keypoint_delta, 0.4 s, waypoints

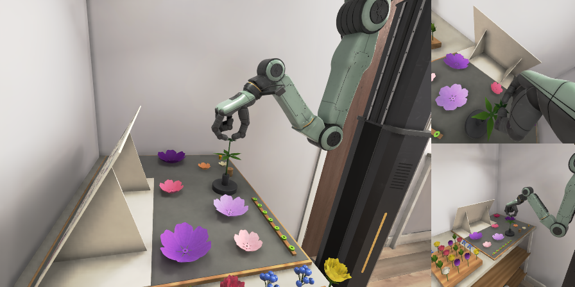R 60 198 662, 0 100 0, -97 0 -25, 5, tips 22 38 129, 25 70 131, 8 53 79, -14 50 70. Base. Camera 391, 3 31 95, 100 -9 0

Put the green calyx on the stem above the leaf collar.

R501517500495500499504500502t500504499i501496498m500500501r500500500
